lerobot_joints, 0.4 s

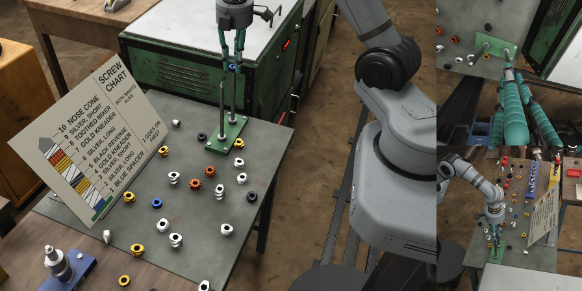R joints 59 -36 36 84 -20 71 -97, 523 -298 244, -1 0 -100, 81 -58 -1, 27. Torso joints 819. Base. Camera 265 612 841, 23 -67 -70, -95 -32 -1
{"j1.pos": 59.3, "j2.pos": -36.4, "j3.pos": 36.5, "j4.pos": 83.7, "j5.pos": -19.8, "j6.pos": 70.8, "j7.pos": -96.9, "grip.pos": 21, "t1.pos": 818.6, "forward.pos": 0.0, "left.pos": 0.0, "turn_left.pos": 0.0}

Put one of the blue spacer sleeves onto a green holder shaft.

{"j1.pos": 59.5, "j2.pos": -36.7, "j3.pos": 37.4, "j4.pos": 84.4, "j5.pos": -19.1, "j6.pos": 68.7, "j7.pos": -96.2, "grip.pos": 19, "t1.pos": 818.6, "forward.pos": 0.0, "left.pos": 0.0, "turn_left.pos": 0.0}
